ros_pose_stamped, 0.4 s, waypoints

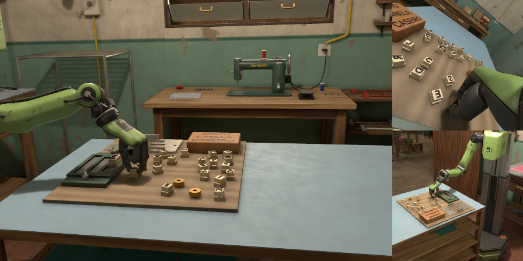R 529 -314 37, 0 0 -100, 88 -47 0, 8, tips 15 31 124, 15 63 125, 7 44 71, -10 40 63. Base. Camera 576 -1283 407, 12 95 -27, 99 -13 -3
pose: {position: {x: 0.5289, y: -0.3137, z: 0.0370}, orientation: {x: 0.858, y: 0.514, z: 0.000, w: 0.002}}
gripper: {position: 0.0077}
thumb: {thumb_x: 0.0146, thumb_y: 0.0310, thumb_z: 0.1245}
index: {index_x: 0.0152, index_y: 0.0631, index_z: 0.1252}
middle: {middle_x: 0.0068, middle_y: 0.0441, middle_z: 0.0709}
ring: {ring_x: -0.0098, ring_y: 0.0403, ring_z: 0.0631}
base: {forward: 0.0000, left: 0.0000, turn_left: 0.000}

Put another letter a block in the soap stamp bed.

pose: {position: {x: 0.5229, y: -0.3108, z: 0.0676}, orientation: {x: 0.857, y: 0.515, z: 0.001, w: 0.001}}
gripper: {position: 0.0000}
thumb: {thumb_x: 0.0148, thumb_y: 0.0346, thumb_z: 0.1246}
index: {index_x: 0.0153, index_y: 0.0609, index_z: 0.1246}
middle: {middle_x: 0.0067, middle_y: 0.0439, middle_z: 0.0711}
ring: {ring_x: -0.0099, ring_y: 0.0403, ring_z: 0.0626}
base: {forward: 0.0002, left: 0.0000, turn_left: -0.001}
